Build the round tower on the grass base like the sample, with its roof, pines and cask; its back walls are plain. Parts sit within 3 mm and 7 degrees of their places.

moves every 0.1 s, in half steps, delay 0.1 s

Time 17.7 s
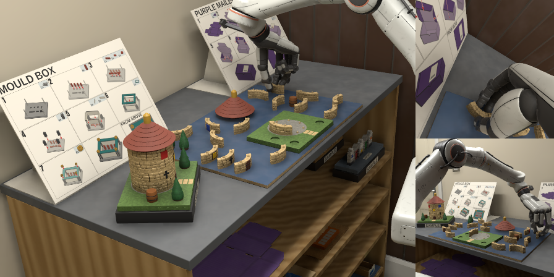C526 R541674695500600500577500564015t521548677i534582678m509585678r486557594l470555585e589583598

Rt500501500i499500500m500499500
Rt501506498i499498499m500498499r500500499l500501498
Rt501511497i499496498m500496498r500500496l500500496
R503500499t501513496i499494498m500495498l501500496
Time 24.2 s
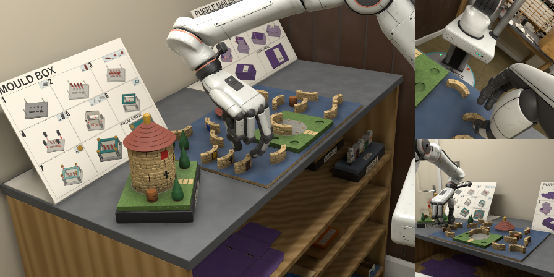C526 R513667571502600501582499443030t521541677i534592678m510592678r486557594l470556584e579574563

hold
hold
R504498501
R504500501t500504500i500497500m499497500
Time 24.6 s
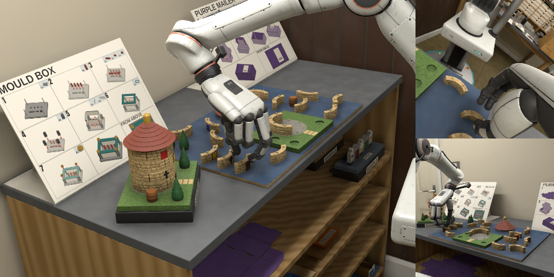C526 R513668570501600500582499443030t521541677i534592678m510592678r486557594l470556584e578574563

R504512501t500506500i500495500m499495500
R504526501499498502500i500494500m500495500
R504528501t500505500i500494500m500495500
R502520501t500505500i500494500m500495500
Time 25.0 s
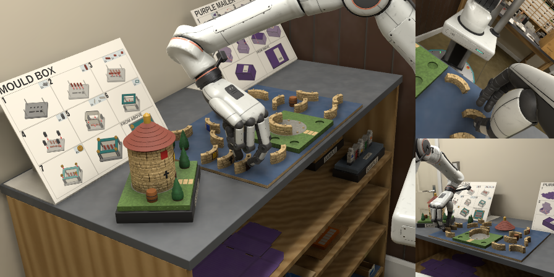C526 R513672570500600500582500443020t521546677i534587678m509587678r486557594l470556584e578575563

R502510501t500505500i500494500m500495500
R502506501t500505500i500494500m500495500
Rt500505500i500494500m500495500
Rt500501500i500494500m500494500
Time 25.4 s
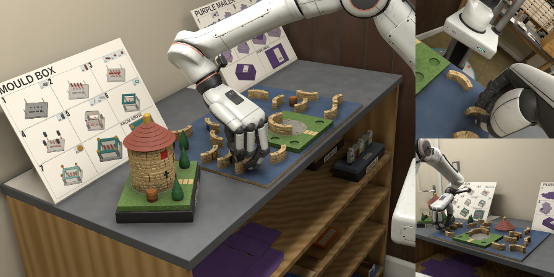C526 R513675570500600500582500443008t521551677i534580679m509581678r486557594l470556584e577575563

Rt501504499i499498499m500499499
Rt501509497i499496498m500497498r500500497l500500498
Rt502515495i499496497m500496497r500500496l500500496
Ri499494497r500500496l501500496
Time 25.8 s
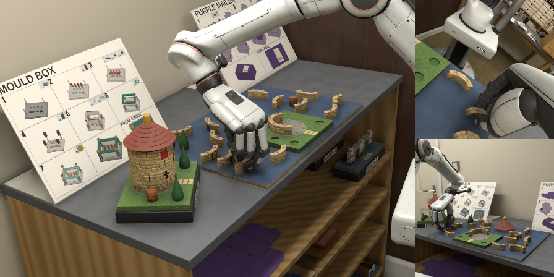C526 R513675570500600500582500443006t521552677i534579678m509580678r486557592l470556583e577575563

Rt501514496i498492498m499494497r500500496l501501496
R506494502t501513496i498492498m499493497r500500496l501501496
R513476511r500500496
R525458524r500501496l500501497
